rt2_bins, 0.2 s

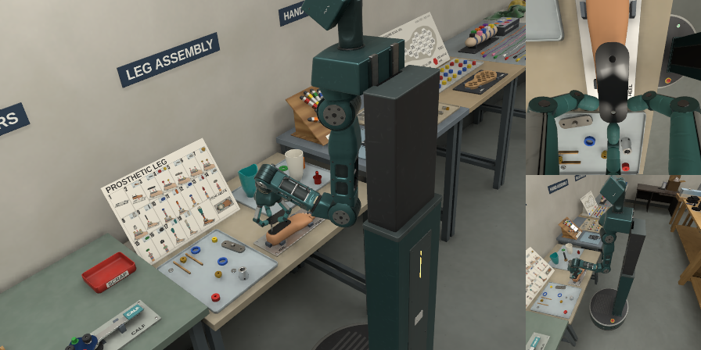R 369 54 106, 0 -3 -100, -85 53 -2, 42, tips 0 -31 137, 26 15 137, -23 13 135. Base. Camera -703 992 1119, 65 -57 -50, -71 -69 -14

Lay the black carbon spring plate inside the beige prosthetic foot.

0 132 126 122 127 127 128 208 128 128 128 128 128 128 128 128 128 128 128 128
